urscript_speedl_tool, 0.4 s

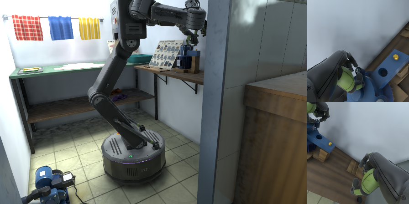R 323 -9 1331, 0 100 0, 87 0 50, 23, tips 17 21 106, 17 73 107, 6 44 74, -10 40 66, -21 39 60. L 322 61 1620, 0 100 1, -97 0 -25, 10, tips 19 -30 106, 18 -66 108, 6 -43 73, -9 -40 66, -21 -39 59. Base. Camera 1027, -1 32 95, 100 3 0

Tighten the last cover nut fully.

speedl(in_tool([0.000, 0.000, 0.000, 0.00, 0.00, 0.00]), a=5) # right
rq_move(192) # right
set_thumb([0.000, 0.000, 0.000]) # right
set_index([0.000, 0.000, 0.000]) # right
set_middle([0.000, 0.000, 0.000]) # right
set_ring([0.000, 0.000, 0.000]) # right
set_little([0.000, 0.000, 0.000]) # right
speedl(in_tool([-0.001, -0.001, -0.007, -0.01, -0.01, -0.46]), a=5) # left
rq_move(226) # left
set_thumb([0.000, 0.000, 0.000]) # left
set_index([0.000, 0.000, 0.000]) # left
set_middle([0.000, 0.001, 0.003]) # left
set_ring([0.000, 0.000, 0.000]) # left
set_little([0.000, 0.000, 0.004]) # left
set_base([0.000, 0.000, 0.000])
